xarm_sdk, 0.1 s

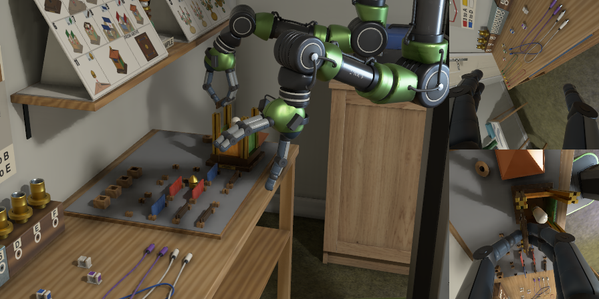R 494 -234 193, -2 11 -99, -92 39 7, 4, tips 0 -10 145, 12 11 147, -12 12 147. L 461 419 272, 65 29 -71, -65 -29 -71, 126, tips 0 75 145, 12 -74 147, -12 -74 147. Base. Camera 544 1641 790, -3 -93 -37, -100 3 0
right.set_servo_cartesian([493.5, -234.0, 192.9, 176.2, 5.3, -113.5])
right.set_gripper_position(30)
right.move_thumb(0.0, -10.1, 145.0)
right.move_index(11.5, 11.2, 146.5)
right.move_middle(-11.5, 11.5, 146.8)
left.set_servo_cartesian([461.1, 419.2, 272.2, -135.1, -0.1, -66.0])
left.set_gripper_position(850)
left.move_thumb(0.0, 75.2, 145.4)
left.move_index(11.5, -74.1, 146.5)
left.move_middle(-11.5, -74.1, 146.5)
base.move(0.0, 0.0, 0.0)

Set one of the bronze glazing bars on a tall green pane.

right.set_servo_cartesian([494.0, -234.6, 188.3, 175.6, 5.4, -114.1])
right.set_gripper_position(0)
right.move_thumb(0.0, -1.9, 141.5)
right.move_index(11.5, 3.3, 143.3)
right.move_middle(-11.5, 3.5, 142.8)
left.set_servo_cartesian([461.1, 419.0, 272.2, -135.1, -0.1, -66.0])
base.move(0.0, -0.1, 0.0)
